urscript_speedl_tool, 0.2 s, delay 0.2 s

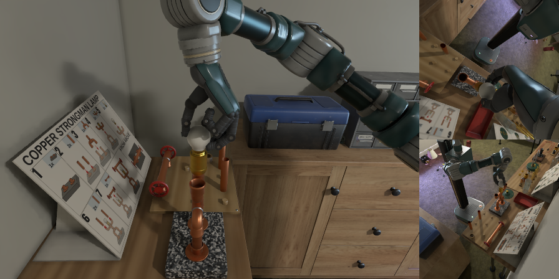R -13 214 419, -42 91 -3, 91 42 -4, 35, tips 15 22 124, 24 73 125, 6 71 125, -10 40 61, -21 40 55. Base. Camera 1327, 1 46 89, 100 -3 0

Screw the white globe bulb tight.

speedl(in_tool([-0.006, -0.003, 0.000, 0.07, 0.84, 1.81]), a=5)
rq_move(201)
set_thumb([0.000, 0.000, 0.000])
set_index([0.000, 0.000, 0.000])
set_middle([0.000, 0.000, 0.000])
set_ring([0.000, 0.002, -0.007])
set_little([-0.001, 0.004, -0.005])
set_base([0.000, 0.000, 0.00])
